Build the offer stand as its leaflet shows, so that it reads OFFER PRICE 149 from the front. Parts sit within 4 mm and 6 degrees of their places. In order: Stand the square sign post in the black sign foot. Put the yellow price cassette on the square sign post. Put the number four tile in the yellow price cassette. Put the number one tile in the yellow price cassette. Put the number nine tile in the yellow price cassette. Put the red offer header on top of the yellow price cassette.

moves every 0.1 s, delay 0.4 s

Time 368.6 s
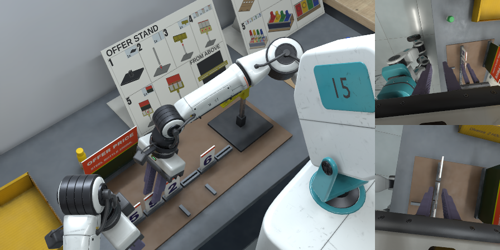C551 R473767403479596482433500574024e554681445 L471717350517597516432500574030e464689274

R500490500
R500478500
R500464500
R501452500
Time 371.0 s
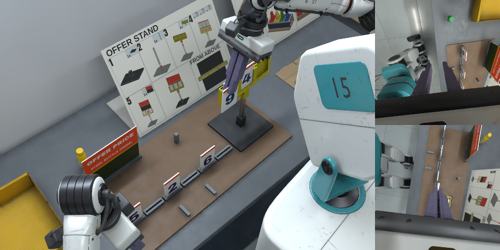C551 R529710452480596483433499574003e616666467 L471717350517597516432500574030e464689274

R532486536501500498500
R523489537
R504495533
R489501527
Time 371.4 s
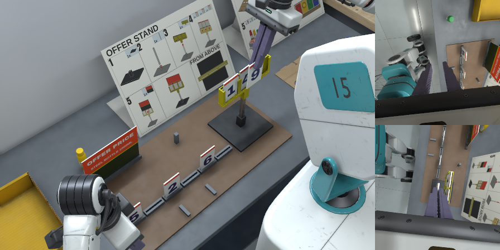C551 R546703467480596483433500574003e628669467 L471717350517597516432500574030e464689274

R487507516
R493510506
R498507502
hold
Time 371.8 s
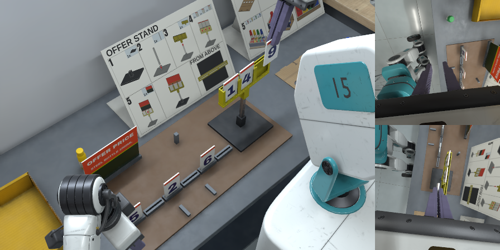C551 R553699482482597483433501574003e625669468 L471717350517597516432500574030e464689274

hold
hold
R498501497501501499500
R496501495501501498500
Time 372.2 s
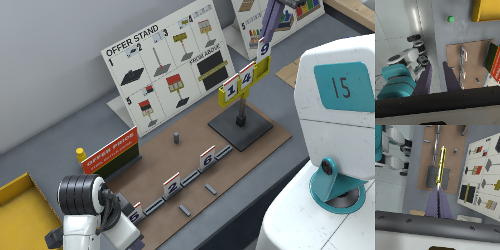C551 R550702485482597484433500574003e624670469 L471717350517597516432500574030e464689274

R496502497501500498500
R499503499
R500505500
R501505500
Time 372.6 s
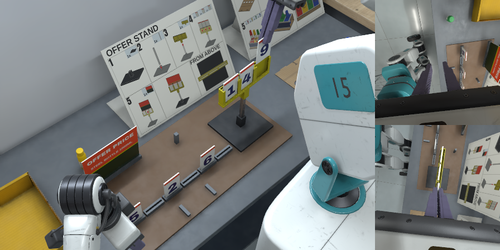C551 R549703484483597485434500575003e623669468 L471717350517597516432500574030e464689274

R500506500
R500506501
R500504501
hold
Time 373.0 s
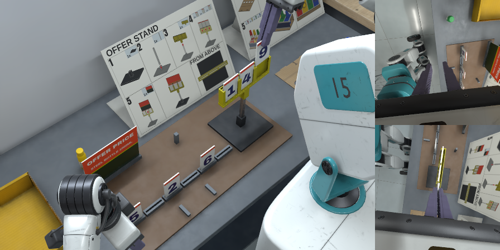C551 R549704484484598485433501575003e623670469 L471717350517597516432500574030e464689274

hold
R502507501499500501500
R503516502499500502500
R504521503499500502500
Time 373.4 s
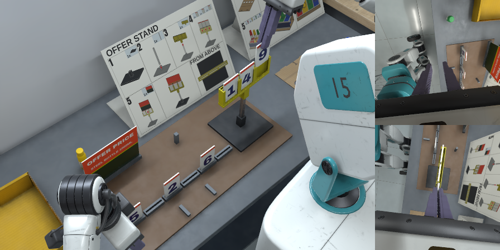C551 R549706484484598485433501575003e624671469 L471717350517597516432500574030e464689274

R504522503498500502500
R504522503498500502500e512510501
R504519503498500502500
R502512502
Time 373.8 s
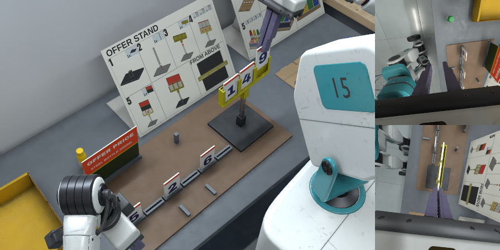C551 R550712485482597484433500575003e627674470 L471717350517597516432500574030e464689274

R501506501500500501515
hold
hold
hold
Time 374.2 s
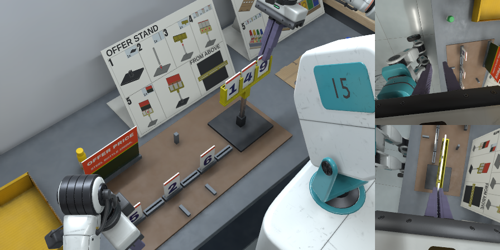C551 R551720486479596481433500575003e631678471 L471717350517597516432500574030e464689274

hold
hold
hold
hold
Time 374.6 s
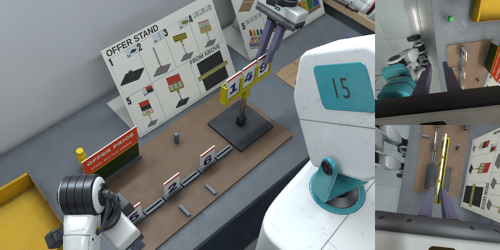C551 R551720486479596482433500575018e632679471 L471717350517597516432500574030e464689274

R500490500500500500512
R497481499
R484478491499500501500
R470481483498500503500
